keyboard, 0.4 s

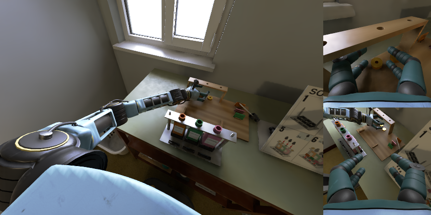R 425 257 100, -35 64 68, 89 0 46, 60, tips 19 -38 131, 19 38 131, -19 38 131, -19 -38 131. L 255 465 513, 83 29 48, 50 0 -86, 43, tips 19 30 131, 19 -30 131, -19 -29 131, -19 30 131. Base. Camera 508, 0 77 64, 100 0 0

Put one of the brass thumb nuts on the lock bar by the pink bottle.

L> d1 r1 w1 x7 thumb 0 -6 0 index 0 5 0 middle 0 5 0 ring 0 -5 0
